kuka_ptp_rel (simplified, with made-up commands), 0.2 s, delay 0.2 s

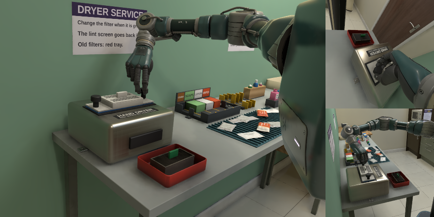R joints 117 78 -123 70 -47 94 80, 436 -469 158, -3 -1 -100, -1 100 -1, 18, tips 15 30 124, 24 64 125, 4 62 125, -10 43 56, -22 42 51. Torso joints 705. Base. Camera 215 378 372, 17 -94 -30, -98 -20 8

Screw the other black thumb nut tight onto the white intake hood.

PTP_REL {A1 -0.21, A2 6.54, A3 3.95, A4 9.48, A5 -11.37, A6 -8.83, A7 22.99}
GRIP(3.6)
